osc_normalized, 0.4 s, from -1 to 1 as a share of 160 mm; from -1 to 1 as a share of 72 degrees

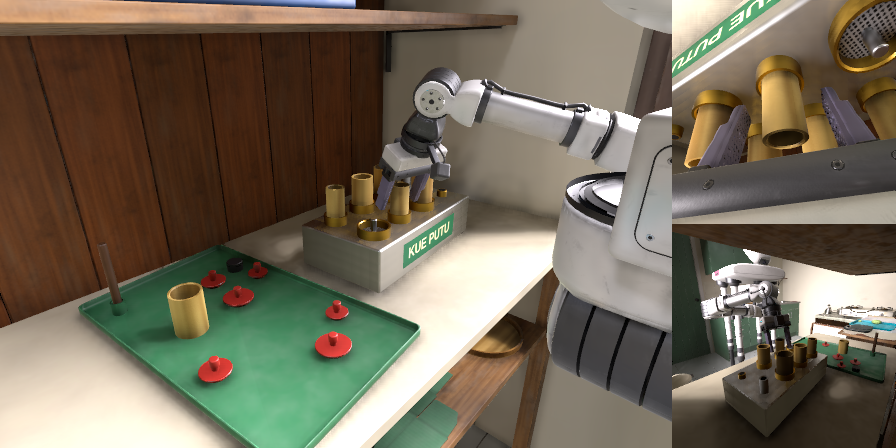R 720 -208 134, 41 -4 -91, 9 100 -1, 70. Base. Camera 154 345 420, 75 -53 -40, -59 -81 -3

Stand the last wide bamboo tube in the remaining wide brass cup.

[-0.033, 0.055, 0.298, 0.000, 0.000, 0.000, -0.28, 0.000, 0.000, 0.000]
